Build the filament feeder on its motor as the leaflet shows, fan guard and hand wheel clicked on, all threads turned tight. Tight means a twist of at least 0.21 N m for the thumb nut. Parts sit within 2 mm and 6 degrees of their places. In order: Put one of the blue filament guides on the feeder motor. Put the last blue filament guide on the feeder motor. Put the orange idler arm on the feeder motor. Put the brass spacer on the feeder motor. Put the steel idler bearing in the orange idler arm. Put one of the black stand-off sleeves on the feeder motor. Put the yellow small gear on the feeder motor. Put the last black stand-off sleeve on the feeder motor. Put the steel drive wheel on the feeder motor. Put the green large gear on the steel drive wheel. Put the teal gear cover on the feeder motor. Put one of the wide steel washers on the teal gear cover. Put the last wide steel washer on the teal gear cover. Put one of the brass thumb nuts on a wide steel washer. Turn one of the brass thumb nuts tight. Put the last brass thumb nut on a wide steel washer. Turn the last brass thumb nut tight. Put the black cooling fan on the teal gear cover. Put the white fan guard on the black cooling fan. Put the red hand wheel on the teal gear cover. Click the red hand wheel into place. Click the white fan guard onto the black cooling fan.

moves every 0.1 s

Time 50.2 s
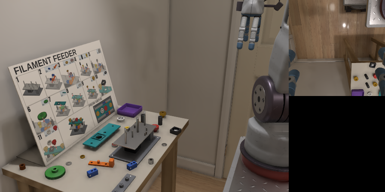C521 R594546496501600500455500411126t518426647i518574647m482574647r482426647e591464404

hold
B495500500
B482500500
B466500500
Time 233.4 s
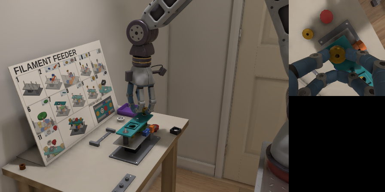C521 R498593461496600497549500413019t518484645i518518646m482504641r482496641e567472431

R500499500500507500500
R500499502500515500500
R499499504500528500500
R499499505500539500500
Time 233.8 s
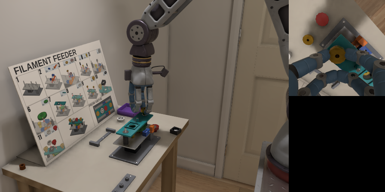C521 R498593462495600499523500403018t518484645i518518646m482504641r482496641e567472431

R499499506500545500500
R500499506500546499500
R501499506500546499500
R502499506501546499500
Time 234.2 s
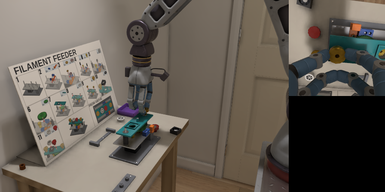C521 R498593465495600502460500408018t518484645i518518646m482504641r482496641e567472431

R503499506501546500500
R504499505500547500500
R504498504500547500500
R505499504500546500500
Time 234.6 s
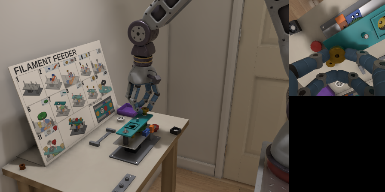C521 R500593467498600505412500452018t518484645i518518645m482504641r482496641e567472431

R505499503500546500500
R506498502500546500500
R506498501500546499500
R506499500500546499500
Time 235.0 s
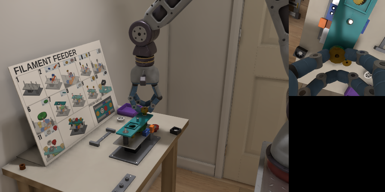C521 R503594467501600505401500514018t518484645i518518645m482504641r482496641e568472431

R505499499500547500500
R505498498500547500500
R505498497500546500500
R504498497500543500500
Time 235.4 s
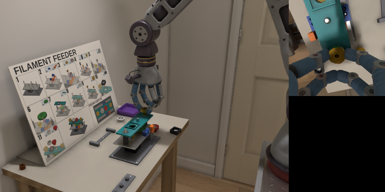C521 R505593466504600504430500571018t518483645i518518645m482504641r482496641e568472431

R502498498500528500500
R501498500500512500500
hold
hold
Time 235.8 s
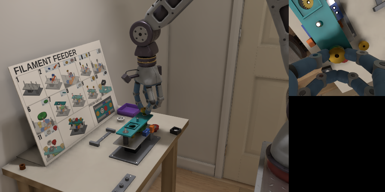C521 R506593465505600503443500582018t518483645i518518645m482504641r482496641e568472431

R500498499500514500500
R501498497500529500500
R501498496500537500500
R501498496500538501500
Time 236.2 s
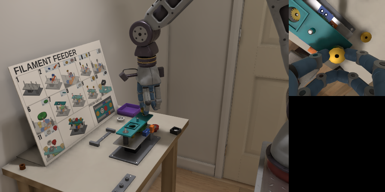C521 R506594464506600501479500598018t518483645i518518645m482504641r482496641e568472431

R500498496500538501500
R500498496500537500500
R499498496500534500500
R499498497500531500500
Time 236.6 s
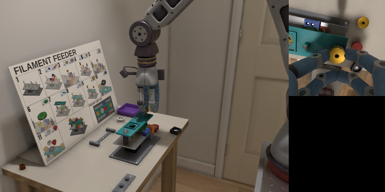C521 R506594462506600499523500597018t518483645i518518645m482504641r482496641e568471430

R499498497500529501500
R498498497500529500500
R498498497500529500500t501546466i499442446
R498498498500527500500
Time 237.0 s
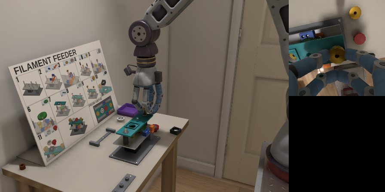C521 R505594460505600497560500580018t518483645i518518645m482504641r482496641e568472430

R499498499500517501500
R500498500500507501500
hold
R500498501500501500500
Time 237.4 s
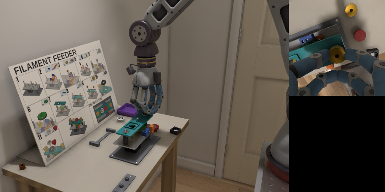C521 R505594460504600496571500571018t518483645i518518645m482504641r482496641e568471430

Ri499442446
Ri499442446
Ri499442446
R500498500500502500500i499442446
R500498500500505500500i499442446
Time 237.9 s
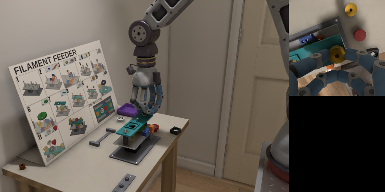C521 R505594460504600496572500569018t518484645i518518645m482504641r482496641e568472430

R499498499500514500500i499442446
R498498499500523501500i499442446
R497498498501528501500i498442446
R496498499501529500500i498442446
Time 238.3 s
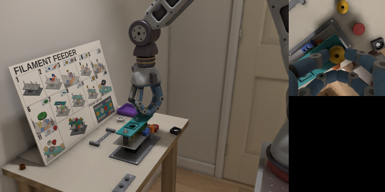C521 R504594459502600495587500549018t518483645i518518645m482504641r482496641e568471430

R496498499500529500500i498442446
R496498499500527500500i498442446
R498498500500518500500i498442446
Ri498442446
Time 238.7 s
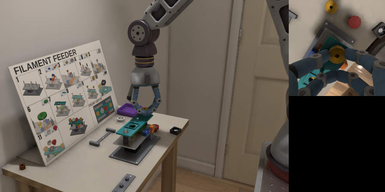C521 R502593459501600495599500517018t517484645i518518645m482504641r482496641e568472430

Rt502546466i498442446
Ri498442446
Ri498442446
R500499500i498442446
Rt501527487i498463479m500473482r500528482
Rt499500500i500499500m500499500r500501500
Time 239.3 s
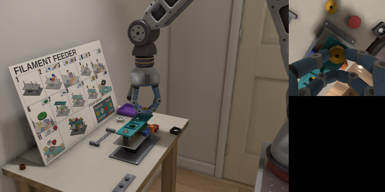C521 R502593459501600494599500516019t518484645i518518645m482505641r482496641e568472430

Rt500499500i500500501m500499500r500501500
Rm500500499r500500499
Rt500500499i500499499m500499499
Rt500500499i500500499m500500499r500500499
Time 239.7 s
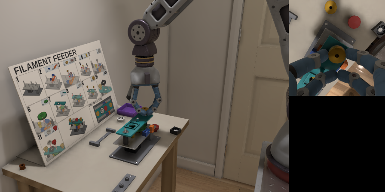C521 R502593459501600495599500515024t518481646i518520647m482507642r482493642e568472430

Rt500496499i500504499m500504500r500496500
Rt501493501i500507500m500513503r500487503
Rt501492501m500515504r500485504
Rt501496501i500503501m500513504r500487504
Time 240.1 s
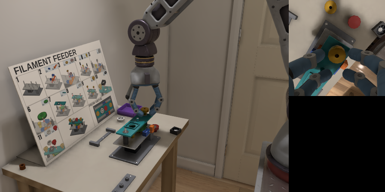C521 R502593459501600495599500515037t518473646i518526646m482519645r482481645e568472430

Rt500500501i500500501m500508502r500492502
Ri500499500r500495501
Rm500503501
Rt500501500
hold
R499493502501499500500t500499500i500501500m500502500r500498500
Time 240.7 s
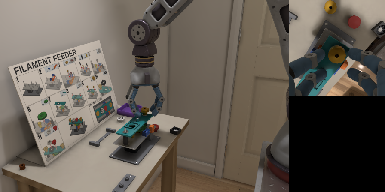C521 R502593459501600495599500515035t518474647i518526646m482525647r482475647e568472430

R498482505502496500500
R494482513503488501500
R490494525506477502500i500501500
R486509534508470503500
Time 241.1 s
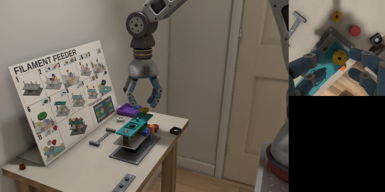C521 R500588464500600499595500531037t518473647i518526646m482527647r482473647e569471430

R486518536509467505500
R486525535508468506500
R488528533507469506500
R490529528506475505500
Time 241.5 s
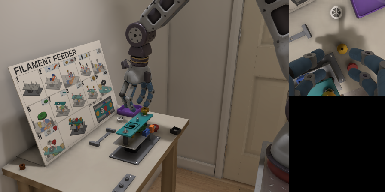C521 R494597479491599508571500570038t518473647i518527646m482527647r482473647e563475437

R494527517504484504500
R498521507502492502500
R499510503
R500502501
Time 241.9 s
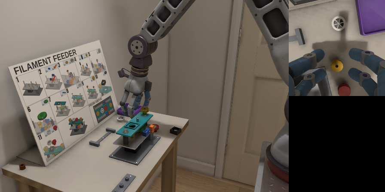C521 R493605484487599510560500580038t518473647i518527646m482527647r482473647e559479441

hold
hold
R501512499
R501523498500500501500
